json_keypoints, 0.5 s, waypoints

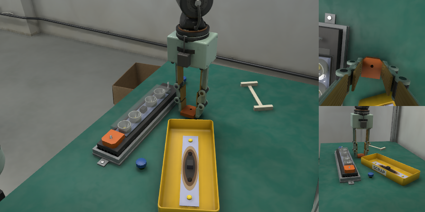R 472 -598 28, 0 0 -100, -2 -100 0, 45. Camera -242 -914 578, 70 42 -57, 49 -87 -4
{"arm": {"points": [472.1, -598.9, 147.6, 472.8, -565.9, 27.7, 471.5, -631.0, 27.5]}}

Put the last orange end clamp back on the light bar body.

{"arm": {"points": [476.2, -589.5, 191.5, 476.9, -559.3, 71.7, 475.7, -618.8, 71.4]}}
